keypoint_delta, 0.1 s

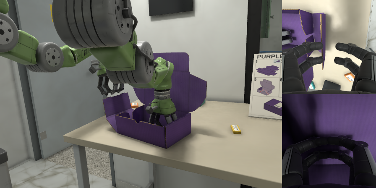R 67 355 822, 0 100 1, -76 -1 65, 0, tips 18 -7 127, 18 3 127, -18 5 128, -18 -6 127. L -137 220 981, 17 97 -15, -73 23 64, 24, tips 18 20 129, 18 -20 130, -18 -20 130, -18 20 129. Base. Camera 352, -1 22 97, 100 6 0

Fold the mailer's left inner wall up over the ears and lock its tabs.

R499516497500500496500500496t500512494i500480487m500479486r500521487 L461526525510499490515490486t500502502i500498501m500499500r500501501 B500500500
